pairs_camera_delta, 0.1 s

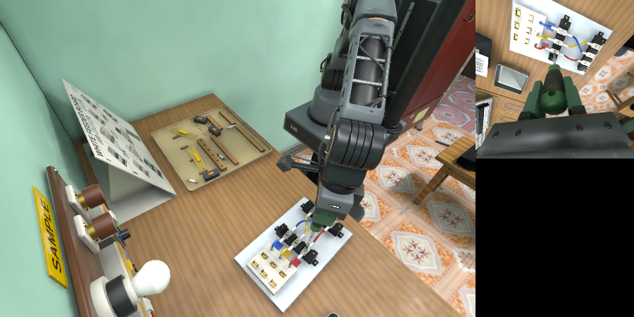R 178 108 544, -1 69 72, 30 -69 66, 31. Base. Camera 1484, 0 -70 -72

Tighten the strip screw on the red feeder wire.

position x=+0 y=-1 z=+1 rotation rx=+0.0 ry=-21.2 rz=-22.0 grip=-9 | base forward=+0 left=+0 turn_left=+0.0
